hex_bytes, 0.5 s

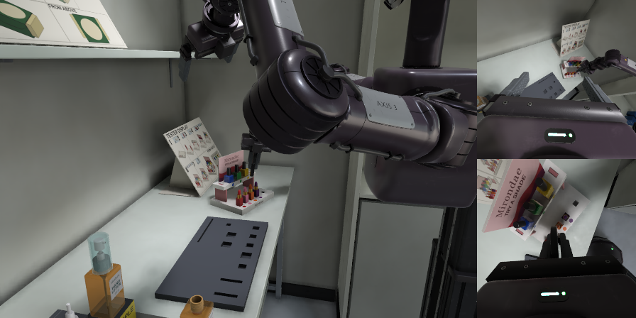R 53 391 1214, -13 97 22, 99 12 6, 13. L -71 15 774, -27 62 74, 78 -31 55, 110. Base. Camera 559, 0 29 96, 100 0 0

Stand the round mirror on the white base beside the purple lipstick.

A3B97893C63C830BFAED4800800800800800800000800800800
